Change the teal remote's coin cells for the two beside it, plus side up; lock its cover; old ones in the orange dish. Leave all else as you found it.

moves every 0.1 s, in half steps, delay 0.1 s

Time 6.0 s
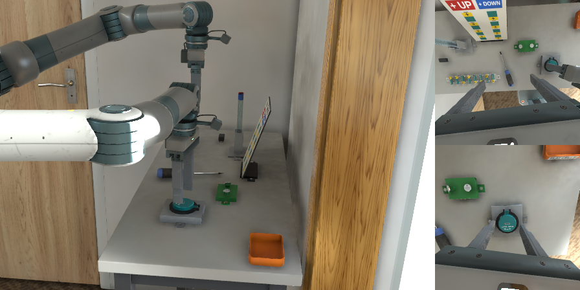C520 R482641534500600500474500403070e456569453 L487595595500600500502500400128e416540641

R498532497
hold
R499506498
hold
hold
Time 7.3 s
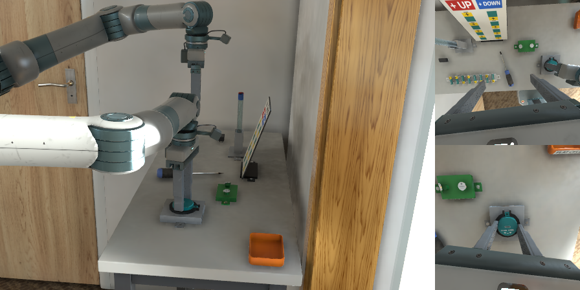C520 R482646534500600500474500403055e456573453 L487595595500600500502500400128e416540641

hold
hold
hold
R496498498
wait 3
R499498498500484500500
R498498497500468500500
R498498497500442500500
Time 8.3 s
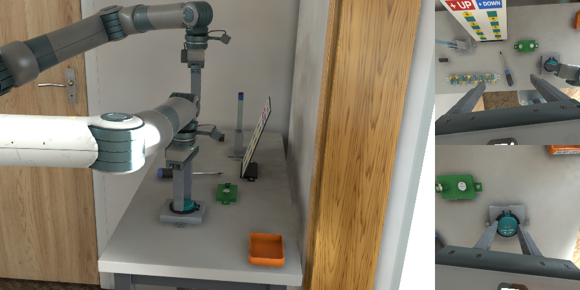C520 R482646534500600500476500403055e456573453 L487595595500600500502500400128e416540641

R498500497502424499500
R499500498500410500500
R499500498500404500500
R499500498500404500500
R499500498500408500500
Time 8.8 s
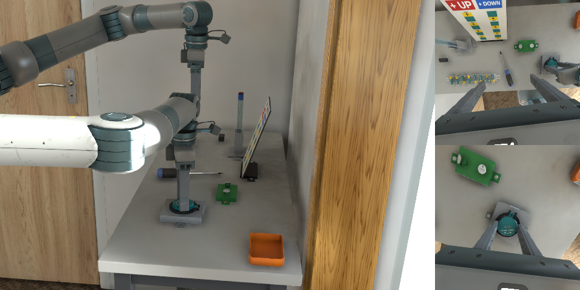C520 R482646534500600500523500403055e456573453 L487595595500600500502500400128e416540641

R499500498500420500500
R499500498500434500500
R497500499500458500500
hold
hold
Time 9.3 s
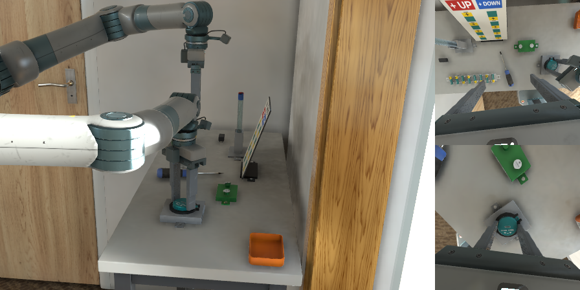C520 R482646534500600500568500427055e456573453 L487595595500600500502500400128e416540641

hold
hold
hold
R498478497500500500500 L496508479499500496460
R496458493 L495518456499502491460
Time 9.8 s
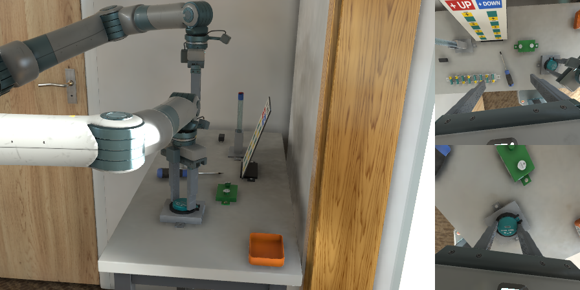C520 R482646534500600500571500430055e456573453 L487595595500600500502500400126e416540641

R486440478502502499500 L491536422500504486460
R474438457502506499500 L489546397500504478460
R452456424500508500500 L488556376501506476460e526512481
R438478395501512502500 L487560367500506474480
R426496377499514503500 L487562365498506472500
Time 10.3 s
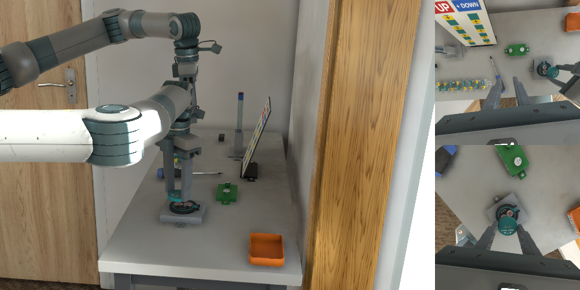C520 R478637527501600500569500428055e456568446 L486603579511599500499500400027e418542640

R420504368499516503500 L487562365498506472500
R416506366499516503500 L487562365498506472500
R416508366498516501500 L486564366498506472500e559518440
R416508366498514501500 L486564366498506472500e563520432
R418508369498514501500 L485568368498506472500e566526423
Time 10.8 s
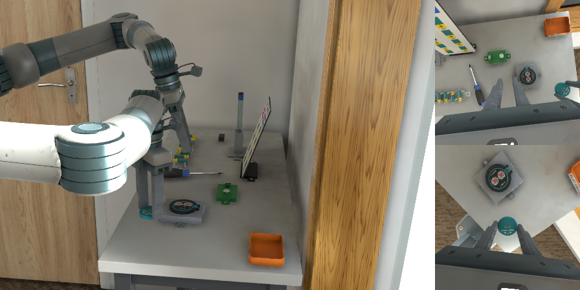C520 R463638503501600501561500421055e453568421 L483616554529596499496500400027e427545632

R431506388499512503500 L487580386497506478500e562540428
R446506411499510503500 L490594408498504482500
R465504444 L493594442498504489500
R481502472498504501500 L495580470
R491500489 L496554491
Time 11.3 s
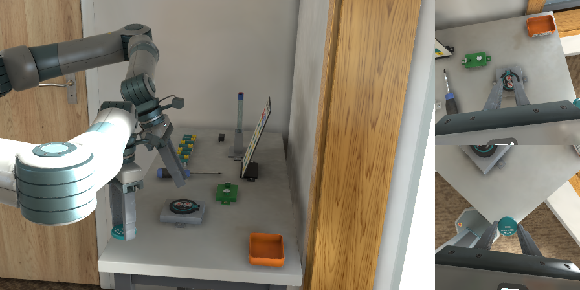C520 R451639484500600501556501417055e446569400 L481633535541591498493501400027e438552619

hold
hold
hold
hold
hold
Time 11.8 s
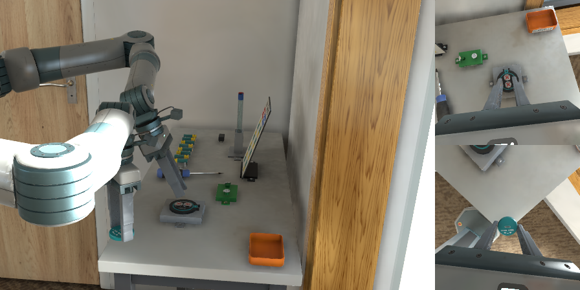C520 R451639484500600500555500417055e446569399 L481638534542591497492500400027e440557618

hold
hold
R498498501 L497496499
R499498503
hold
hold
L497498499
hold
R497500499
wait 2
